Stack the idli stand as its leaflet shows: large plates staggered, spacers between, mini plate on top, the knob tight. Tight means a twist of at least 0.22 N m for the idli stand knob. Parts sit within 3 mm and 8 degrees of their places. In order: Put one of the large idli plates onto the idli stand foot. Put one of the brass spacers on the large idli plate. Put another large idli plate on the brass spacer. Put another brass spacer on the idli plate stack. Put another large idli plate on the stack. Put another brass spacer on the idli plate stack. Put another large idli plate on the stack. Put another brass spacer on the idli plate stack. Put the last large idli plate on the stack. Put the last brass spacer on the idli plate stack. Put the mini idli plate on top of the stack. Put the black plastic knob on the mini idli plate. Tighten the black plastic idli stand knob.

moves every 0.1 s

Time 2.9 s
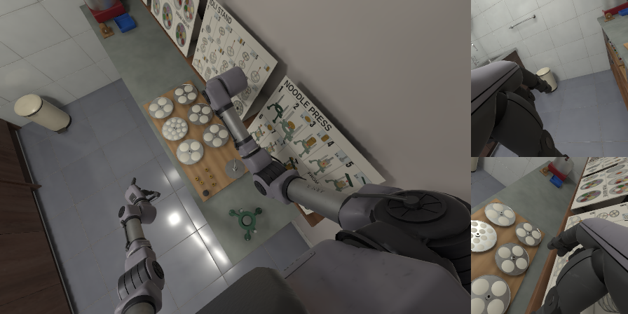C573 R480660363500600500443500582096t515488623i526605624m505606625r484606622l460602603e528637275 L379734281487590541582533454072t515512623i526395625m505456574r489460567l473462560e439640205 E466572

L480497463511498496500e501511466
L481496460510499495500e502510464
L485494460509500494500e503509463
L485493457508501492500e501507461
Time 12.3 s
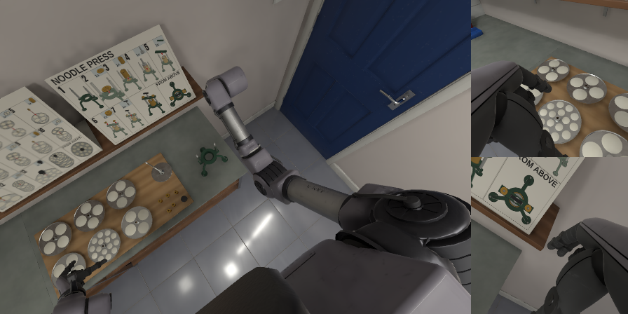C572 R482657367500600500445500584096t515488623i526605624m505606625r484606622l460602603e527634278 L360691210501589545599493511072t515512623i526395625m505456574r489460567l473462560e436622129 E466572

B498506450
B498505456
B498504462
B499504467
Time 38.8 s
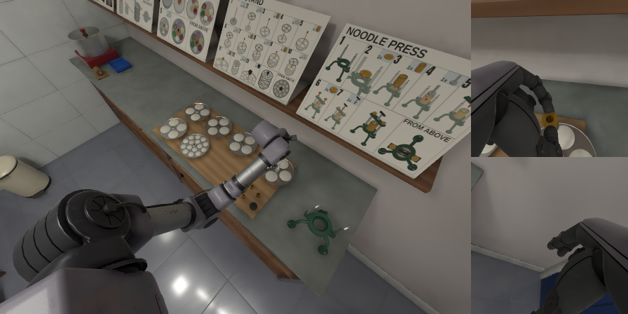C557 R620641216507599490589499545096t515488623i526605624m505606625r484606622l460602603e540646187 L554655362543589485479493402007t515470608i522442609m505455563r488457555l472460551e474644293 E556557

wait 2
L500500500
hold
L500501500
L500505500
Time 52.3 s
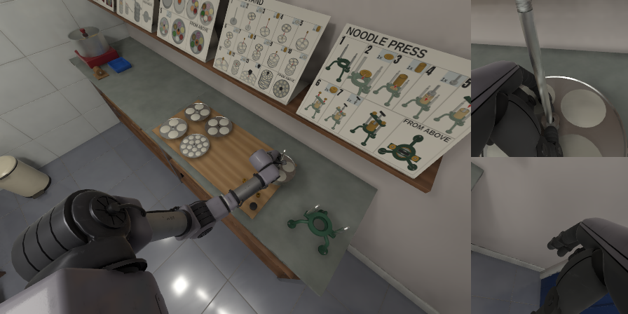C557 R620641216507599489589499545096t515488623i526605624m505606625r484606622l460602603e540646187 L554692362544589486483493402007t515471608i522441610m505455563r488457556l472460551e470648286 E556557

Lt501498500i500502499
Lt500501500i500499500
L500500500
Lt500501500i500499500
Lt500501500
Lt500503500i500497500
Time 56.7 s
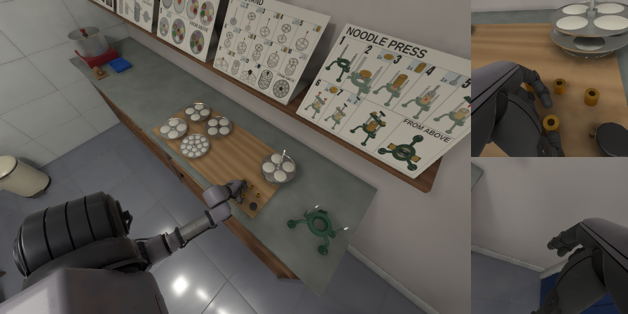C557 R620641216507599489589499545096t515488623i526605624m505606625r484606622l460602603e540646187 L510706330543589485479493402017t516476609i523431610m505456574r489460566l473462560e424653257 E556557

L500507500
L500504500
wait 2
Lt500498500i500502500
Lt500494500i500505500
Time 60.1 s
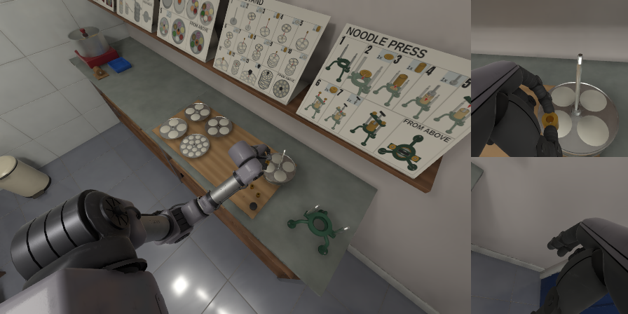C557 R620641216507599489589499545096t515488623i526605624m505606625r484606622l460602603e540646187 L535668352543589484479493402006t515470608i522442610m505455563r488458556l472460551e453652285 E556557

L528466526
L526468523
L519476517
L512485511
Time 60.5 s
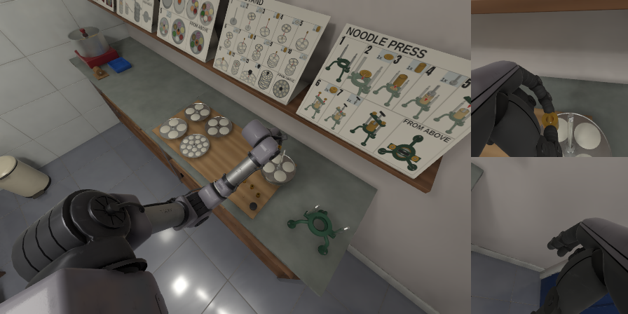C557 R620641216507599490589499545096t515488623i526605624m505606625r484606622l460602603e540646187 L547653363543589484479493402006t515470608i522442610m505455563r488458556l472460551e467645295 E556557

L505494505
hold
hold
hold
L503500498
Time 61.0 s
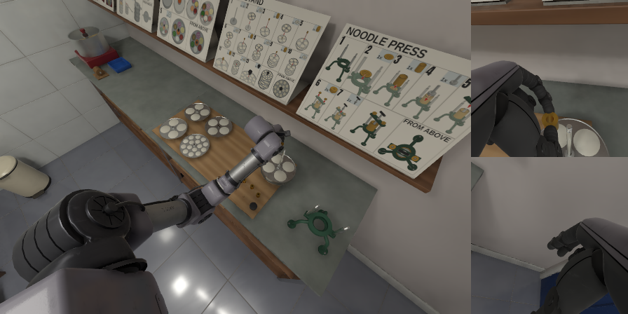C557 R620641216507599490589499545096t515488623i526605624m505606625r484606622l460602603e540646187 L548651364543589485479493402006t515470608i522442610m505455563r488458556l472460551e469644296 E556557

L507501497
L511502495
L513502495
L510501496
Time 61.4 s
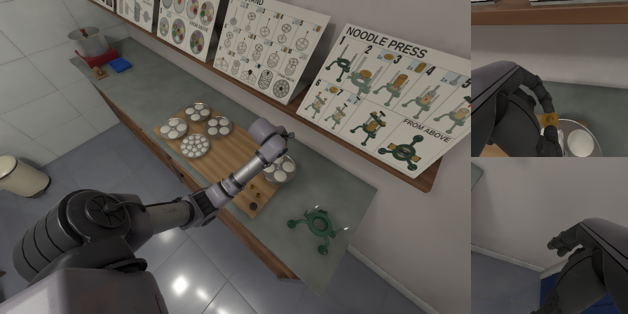C557 R620641216507599489589499545096t515488623i526605624m505606625r484606622l460602603e540646187 L551652363543589485479493402006t515470608i522442610m505455563r488458556l472460551e473644294 E556557

L506502498
L502504499
L501506499
L500507500
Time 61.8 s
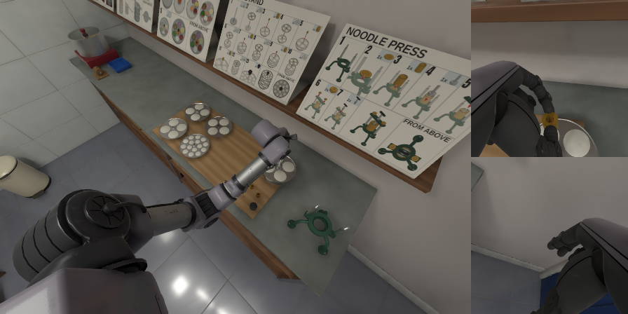C557 R620641216507599490589499545096t515488623i526605624m505606625r484606622l460602603e540646187 L554654362543589485479493402006t515470608i522442610m505455563r488458556l472460551e474644293 E556557

L500507500
hold
hold
hold
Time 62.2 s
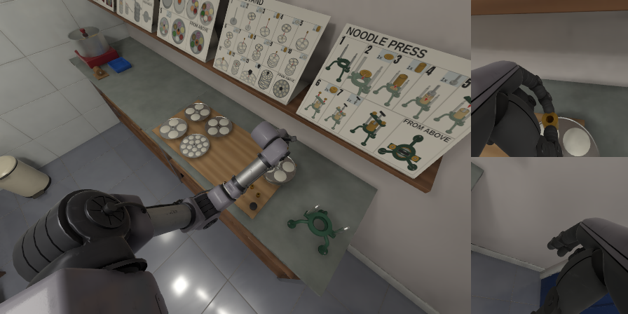C557 R620641216507599490589499545096t515488623i526605624m505606625r484606622l460602603e540646187 L554655362543589485479493402006t515470608i522442610m505455563r488458556l472460551e474644292 E556557

L500506500
L500513500
L500524500
L500532500
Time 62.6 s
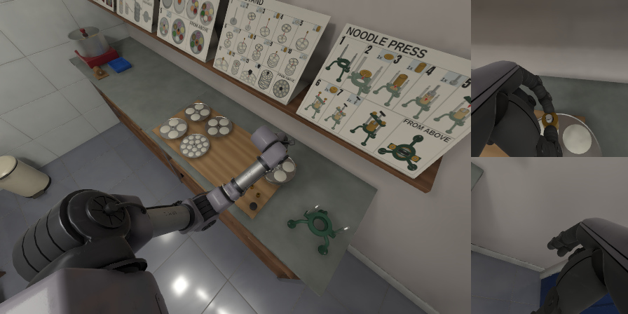C557 R620641216507599490589499545096t515488623i526605624m505606625r484606622l460602603e540646187 L554662362543589484479493402006t515470608i522442610m505455563r488458556l472460551e473645291 E556557

L500539500
L499542499
L500542500
L500540500
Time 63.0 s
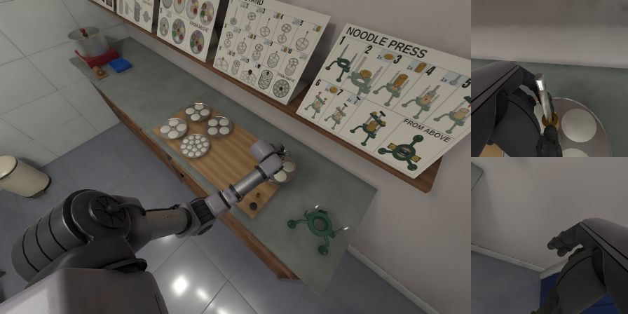C557 R620641216507599489589499545096t515488623i526605624m505606625r484606622l460602603e540646187 L554679362543589484479493403006t515470608i522442610m505455563r488458556l472460551e470647288 E556557

L500534500
L499526500
L500515500
L500509500t502495499i500506497
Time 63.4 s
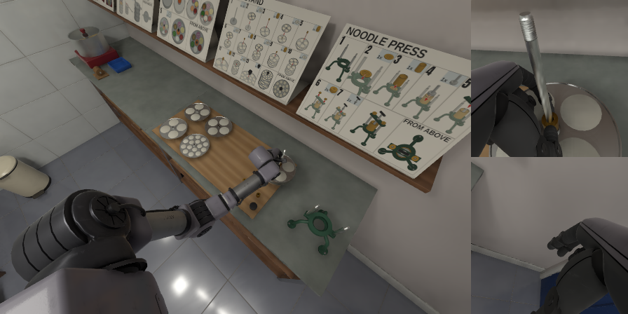C557 R620641216507599490589499545096t515488623i526605624m505606625r484606622l460602603e540646187 L554688362543589484479493403006t515470608i522442610m505455563r488458556l472460551e469648287 E556557

Lt501498499i500502499
Lt500501500i500499500
hold
Lt500501500i500499500
Lt500501500i500499500
Lt500503500i500497500
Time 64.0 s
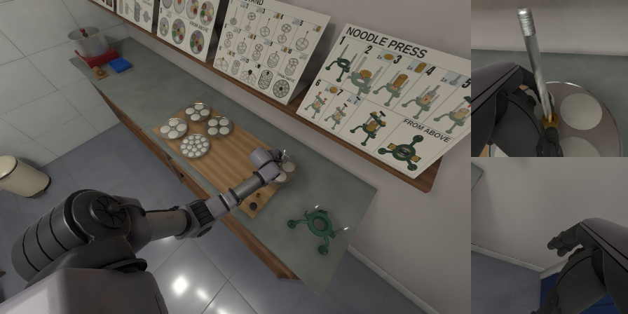C557 R620641216507599490589499545096t515488623i526605624m505606625r484606622l460602603e540646187 L554689362543589485479493402009t515472608i522440610m505455563r488458556l472460551e469648287 E556557

Lt500505500i501493500m500501503r500501503l500501502
Lt500503500m500501506r500501505l500501504
Lt501500500i500497500m500500507r500501505l500501504
Lt500498500m500500506r500501506l500501505
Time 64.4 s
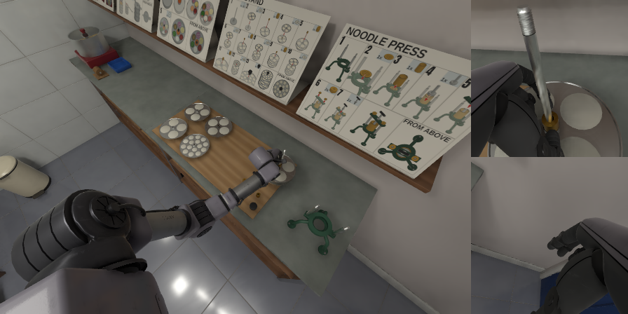C557 R620641216507599490589499545096t515488623i526605624m505606625r484606622l460602603e540646187 L554689362543589485479493402015t516475608i523433610m505456569r488459561l473461555e469648287 E556557

Lm500500505r500501505l500501504
Lm500500504l500501504
Lr500500502
hold
L499499501t500502500i500498500
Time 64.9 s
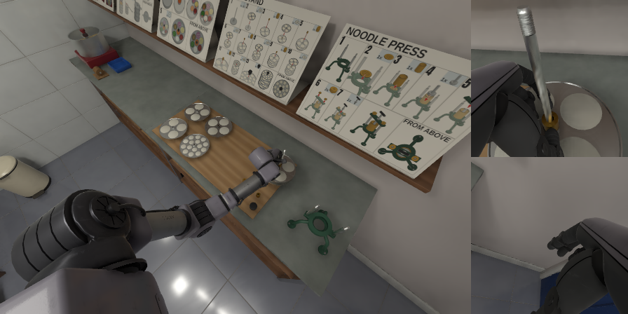C557 R620641216507599490589499545096t515488623i526605624m505606625r484606622l460602603e540646187 L554689362543589485479493402013t515473608i523433610m505456574r489460566l473462559e469648287 E556557

L495496502t500506500i500495500
L489492505t500505500
L476490511
L465490518
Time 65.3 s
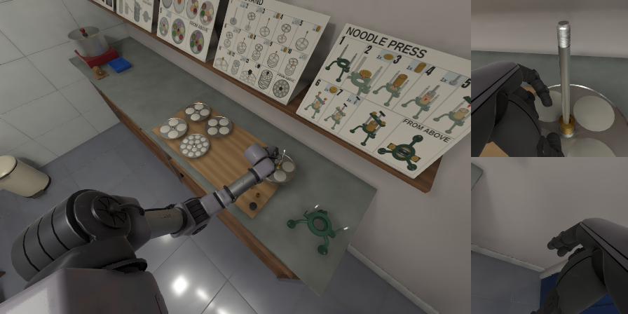C557 R620641216507599490589499545096t515488623i526605624m505606625r484606622l460602603e540646187 L547686365543589485479493402021t515479608i523429610m505456574r489460566l473462559e465648289 E556557

L457496525
L454502530
L455507532
L456509533
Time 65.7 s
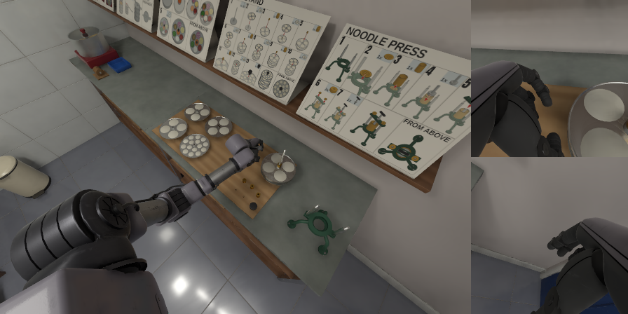C557 R620641216507599490589499545096t515488623i526605624m505606625r484606622l460602603e540646187 L531687375543589485479493402021t515479608i523429610m505456574r489460566l473462559e448647299 E556557

L459510532
L458511532
L458510532500499500500
L458510532
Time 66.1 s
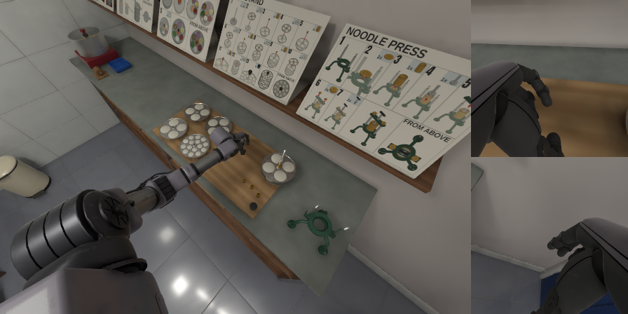C557 R620641216507599490589499545096t515488623i526605624m505606625r484606622l460602603e540646187 L512691390543589485479493402021t515479608i523429610m505456574r489460566l473462559e436642308 E556557

L459510531
L463508528
L472506521
L483504513
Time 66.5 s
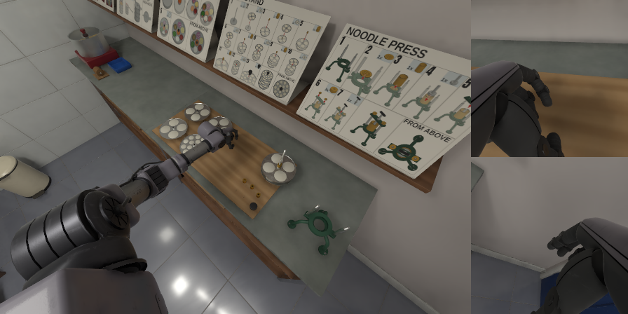C557 R620641216507599490589499545096t515488623i526605624m505606625r484606622l460602603e540646187 L498694400543589485480493402021t515479608i523429610m505456574r489460566l473462559e429636314 E556557

L492503506
hold
hold
hold
B500501500
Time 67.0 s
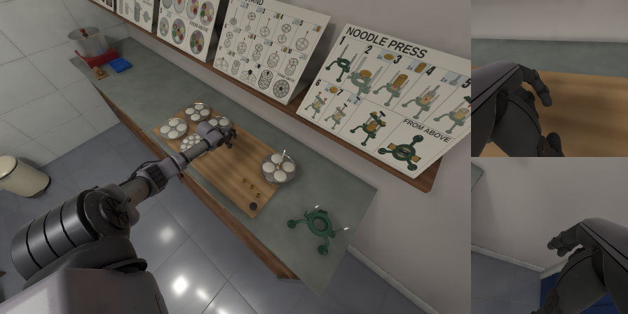C557 R620641216507599490589499545096t515488623i526605624m505606625r484606622l460602603e540646187 L497695401543589485480493402021t515479608i523429610m505456574r489460566l473462559e429635315 E556557

B500508500
B500520499
B500535499
B499548498
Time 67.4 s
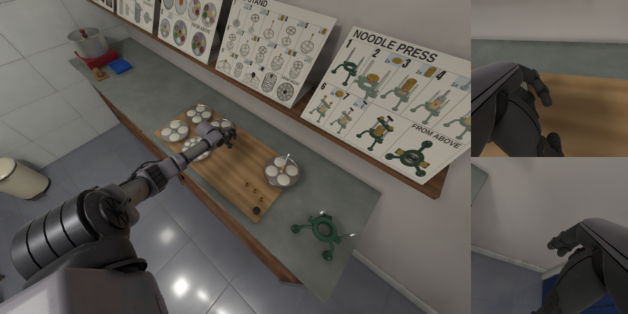C557 R618641220507599490589499545096t515488623i526605624m505606625r484606622l460602603e539646189 L495695405543589485480493402021t515479608i523429610m505456574r489460566l473462559e428635318 E556557

B499559498
B499564497
B500564497
B500559498
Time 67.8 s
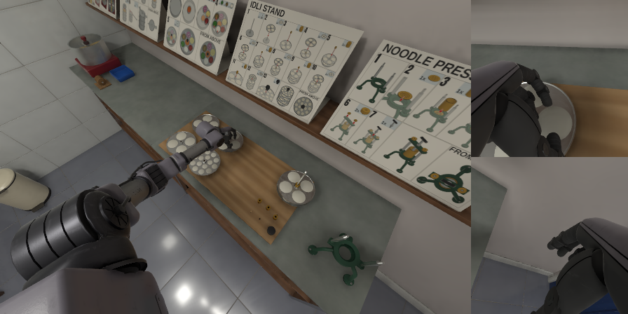C557 R622644217507599490589499546096t515488623i526605624m505606625r484606622l460602603e542649186 L497697401543589485481493402021t515479608i523429610m505456574r489460566l473462559e430638314 E556557

B500552498
B499541498
B499528499
B500512500
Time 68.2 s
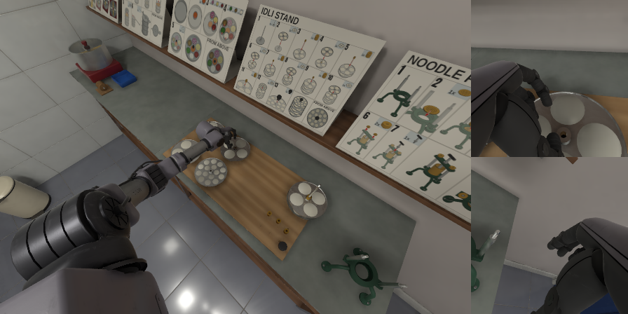C557 R616645219507599490589499545096t515488623i526605624m505606625r484606622l460602603e537650188 L493698404543589485480493402021t515479608i523429610m505456574r489460566l473462559e426638317 E556557

hold
hold
hold
hold
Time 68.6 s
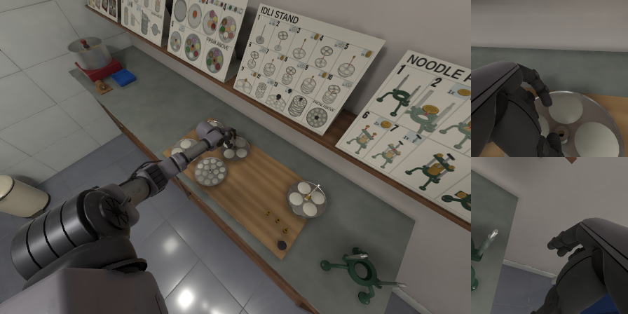C557 R616644218507599489589499545096t515488623i526605624m505606625r484606622l460602603e536649189 L494698403543589485480493402021t515479608i523429610m505456574r489460566l473462559e426638317 E556557

hold
hold
L502506499
L503512498
L506519496500499500500
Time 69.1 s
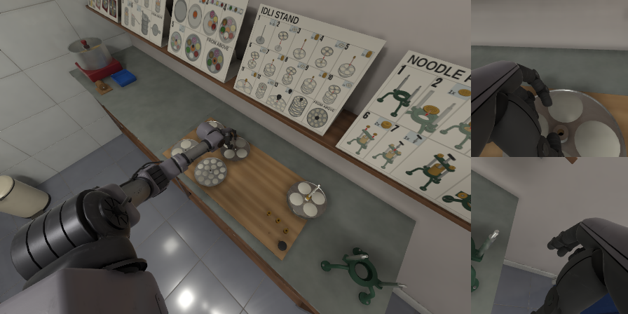C557 R616644218507599490589499545096t515488623i526605624m505606625r484606622l460602603e536649189 L494700403543589485480493402021t515479608i523429610m505456574r489460566l473462559e427639317 E556557

L506521495t500498500i500502500
L504519496t501497500i500503499
L501514499t500499500i500501500
L500510501
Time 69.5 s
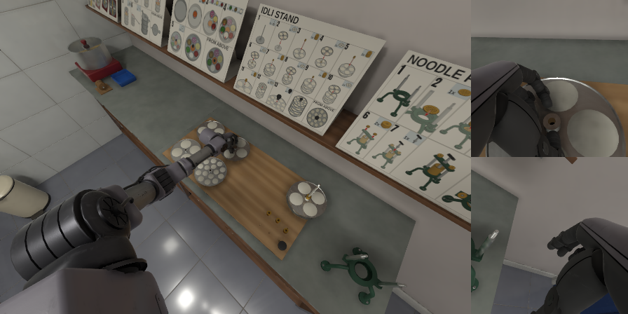C557 R616644218507599489589499545096t515488623i526605624m505606625r484606622l460602603e536649189 L496708401543589485480493402018t516477608i523431609m505456574r489460566l473462559e432641315 E556557

L500507501
L500504500
hold
Li500502500
Lt500496500i499505500
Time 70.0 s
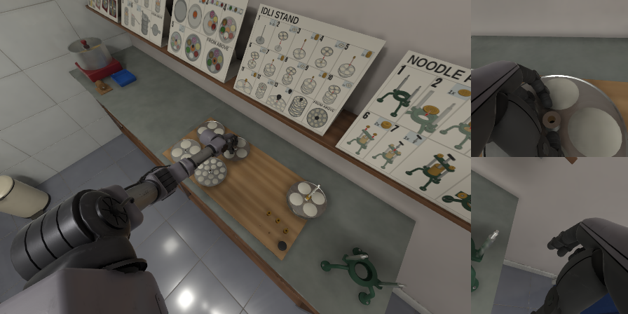C557 R616644218507599490589499545096t515488623i526605624m505606625r484606622l460602603e536649189 L496709402543589485480493402019t515477608i523431609m505456574r489460566l473462559e434641315 E556557

hold
Li500505500
Lt500498500i500505500
Lt500498500i500505500
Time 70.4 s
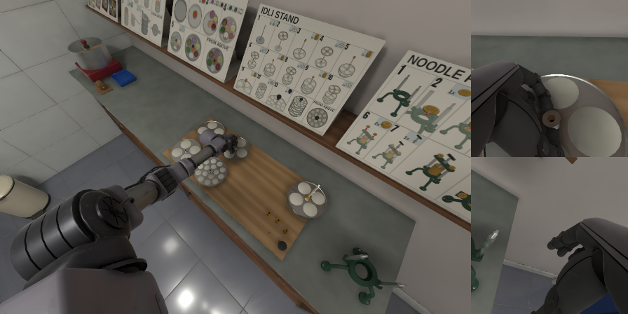C557 R616644218507599490589499545096t515488623i526605624m505606625r484606622l460602603e536649189 L496709402543589485481493402011t516473608i522438609m505456574r489460566l473462559e434641315 E556557

Lt500497500i500505500
Lt499497501i500499500
Lt499500500i500501499
Lt500497499i500504498m500500498r500500498l500500498
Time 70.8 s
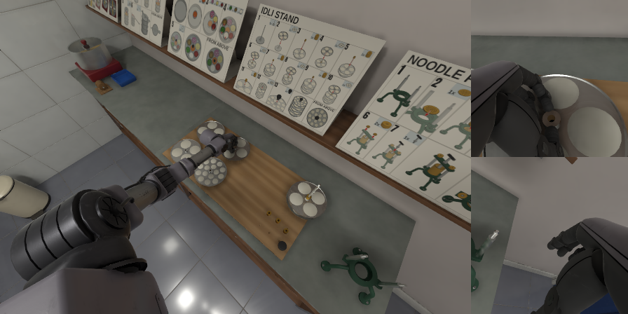C557 R616644218507599490589499545096t515488623i526605624m505606625r484606622l460602603e536649189 L496709402543589485481493402009t516471608i522439609m505456574r489460566l473462559e434641315 E556557

Lt500495498i499508496m500500497r500500497
Lt500493498i499508496m500500497r500500497l500500497
Lt500492498i499509496m500500497r500500497
Lm500500497r500500497l500500498
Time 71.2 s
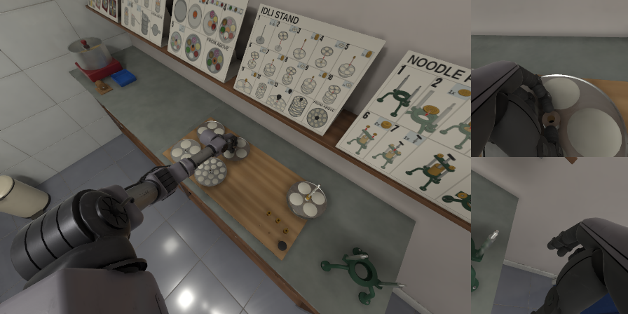C557 R616644218507599490589499545096t515488623i526605624m505606625r484606622l460602603e536649189 L496709402543589485481493402007t516471607i522441609m505456570r489460562l473462556e434641315 E556557

Lm500500497r500500497l500500498
Lm500500497r500500497l500500498
hold
L500501499t501493498m500500497r500499497l500499498
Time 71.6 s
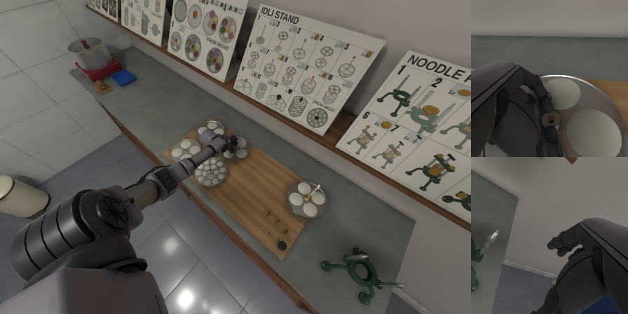C557 R616644218507599490589499545096t515488623i526605624m505606625r484606622l460602603e536649189 L496709402543589485481493402007t515471607i522441609m505456566r488459558l473462554e434641315 E556557

L500496499
L500489499m500500497l500499498
L500478500t501494498i499507496m500499498r500499499l500499498
L500471501t502497499i500505498
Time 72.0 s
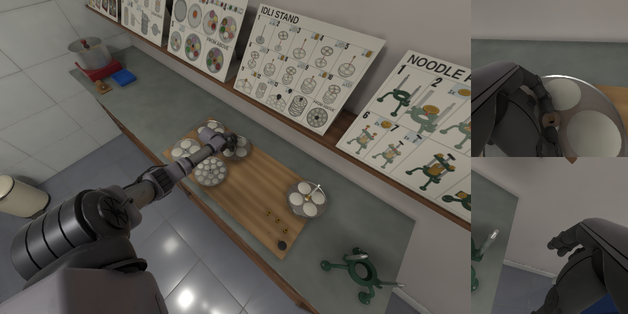C557 R616644218507599490589499545096t515488623i526605624m505606625r484606622l460602603e536649189 L496704401543589485481493402007t515471608i522441610m505455563r488458556l472461551e431641315 E556557

L500473502i500504498r500499500
L500481501t502496499i500505497
L500490500t501494498i500506496
Li500507496
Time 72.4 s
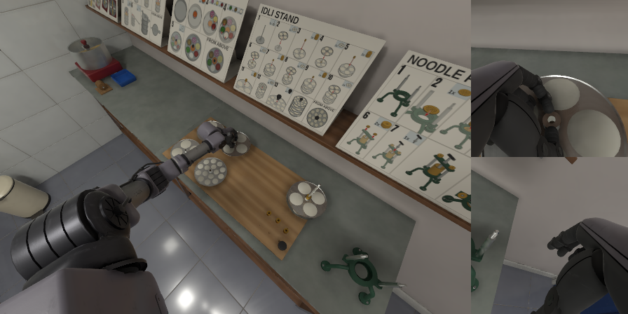C557 R616644218507599490589499545096t515488623i526605624m505606625r484606622l460602603e536649189 L496697401543589485481493402008t516471608i522441610m505455563r488457556l472460551e426639316 E556557

Lt501493497l500499500
Lt501492497i499508496r500500499
B500499500
Lt502491497i499509495 B500492500
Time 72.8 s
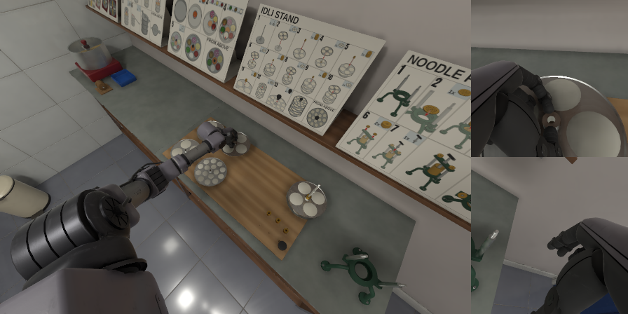C557 R616644218507599490589499545096t515488623i526605624m505606625r484606622l460602603e536649189 L496697401543589485481493402008t515471608i522441610m505455563r488457556l472459551e426639316 E556557

B500479500
B500464500
B500450500
B500441499
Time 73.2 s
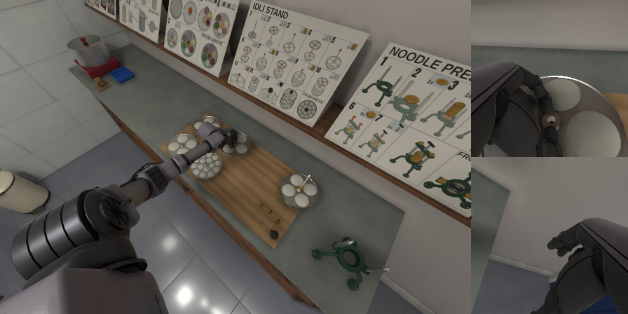C557 R619642216507599489589499545096t515488623i526605624m505606625r484606622l460602603e540647187 L500694400543589485480493402008t515471608i522441610m505455563r488457555l472459551e430637314 E556557

B500436499
B500436500
B500442500
B500450500
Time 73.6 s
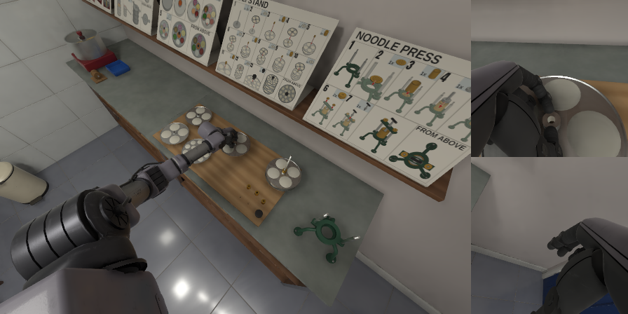C557 R620641216507599489589499545096t515488623i526605624m505606625r484606622l460602603e540647187 L500694399543589485481493402008t515471608i522441610m505455563r488457555l472459551e430636314 E556557

B500460500
B500474500
hold
hold
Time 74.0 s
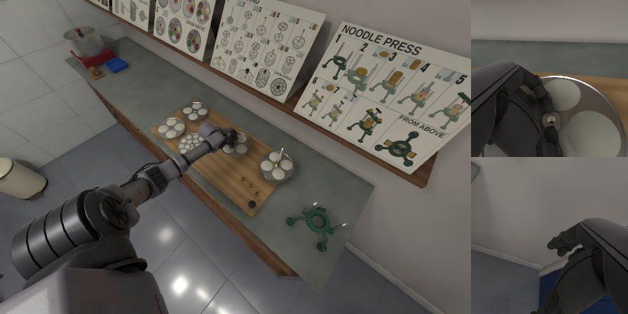C557 R620641216507599490589499545096t515488623i526605624m505606625r484606622l460602603e540646187 L499694400543589485481493402008t515471608i522441610m505455563r488457555l472459551e429636314 E556557

hold
hold
hold
hold
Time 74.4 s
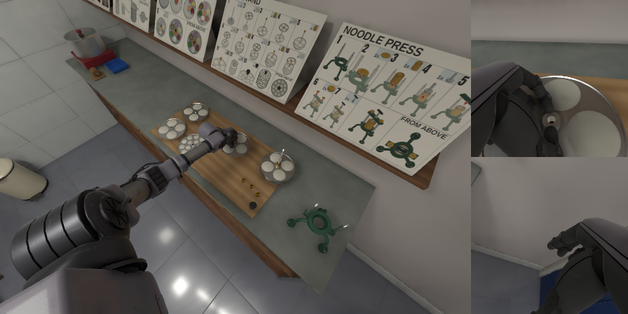C557 R619640217507599489589499545096t515488623i526605624m505606625r484606622l460602603e540645188 L499693400543589485480493402008t515471608i522441610m505455563r488457555l472459551e429635315 E556557

hold
L502495497
L505489492
L510478484
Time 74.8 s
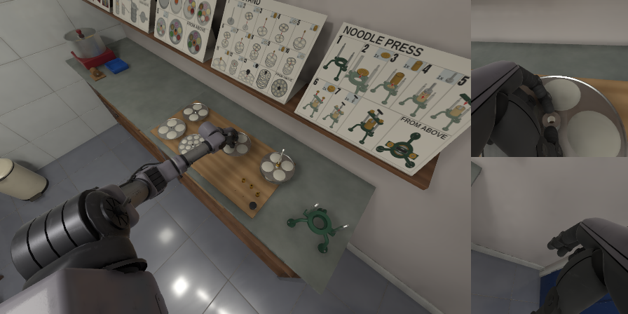C557 R620641216507599490589499545096t515488623i526605624m505606625r484606622l460602603e540646187 L501691397543589485481493402008t515471608i522441610m505455563r488457555l472459551e428636314 E556557

L515469478
L518464474
L519462473
L520460471
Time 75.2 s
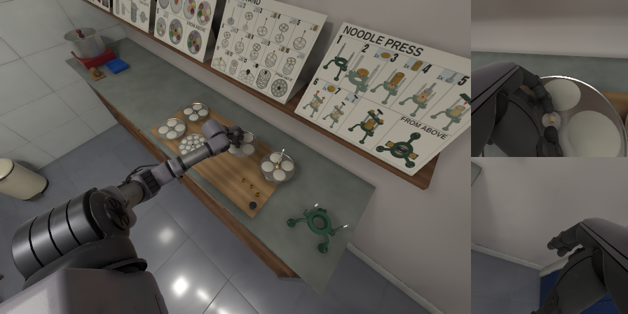C557 R620641216507599489589499545096t515488623i526605624m505606625r484606622l460602603e540646187 L508676387543589486481494402008t515471608i522441610m505455563r488457555l472459551e423637312 E556557

L520459471
L520460471
L520461472
L519462473
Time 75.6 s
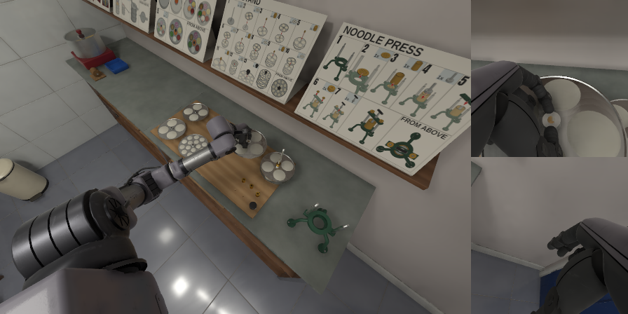C557 R620641216507599489589499545096t515488623i526605624m505606625r484606622l460602603e540646187 L516660375543589486481494402008t515471608i522441610m505455563r488457555l472459551e425638310 E556557

L518465475499500500500
L514473481
L509484488
L504492495
